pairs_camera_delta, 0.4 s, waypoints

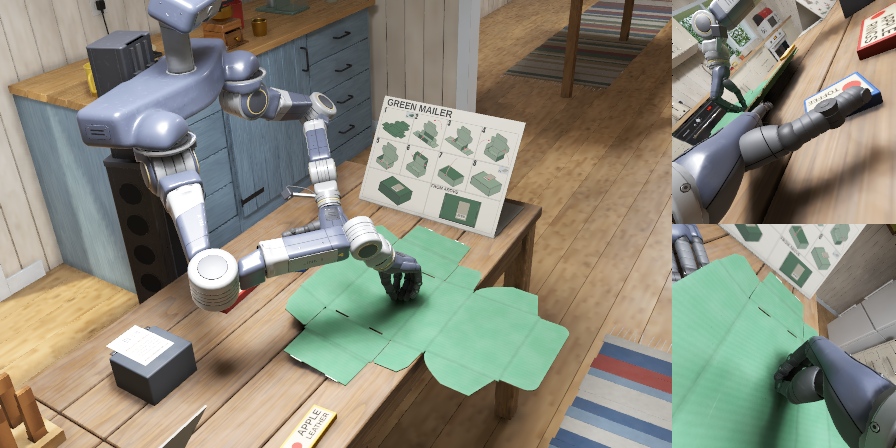R 134 155 1567, 7 86 51, 69 -41 59, 0, tips 15 40 124, 21 49 125, 4 49 125, -12 51 122, -28 53 109. L -10 95 1768, 9 96 27, -17 -25 95, 96, tips 123 -19 41, 27 -144 96, 4 -154 102, -17 -144 98, -40 -123 86. Base. Camera 959, -6 -86 -50

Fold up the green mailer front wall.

R: position x=+1 y=+19 z=+9 rotation rx=-0.4 ry=-0.1 rz=+0.5 grip=+1 thumb thumb_x=+6 thumb_y=+36 thumb_z=-20 index index_x=-2 index_y=-19 index_z=-10 middle middle_x=+1 middle_y=-9 middle_z=-5 ring ring_x=+0 ring_y=+0 ring_z=+0 little little_x=+0 little_y=+0 little_z=-1 | L: position x=+1 y=-2 z=-2 rotation rx=+0.0 ry=-0.7 rz=-0.5 thumb thumb_x=+0 thumb_y=+0 thumb_z=+1 middle middle_x=+0 middle_y=+1 middle_z=+0 ring ring_x=+0 ring_y=-1 ring_z=-1 little little_x=-2 little_y=-2 little_z=-3 | base forward=-1 left=+0 turn_left=+0.0
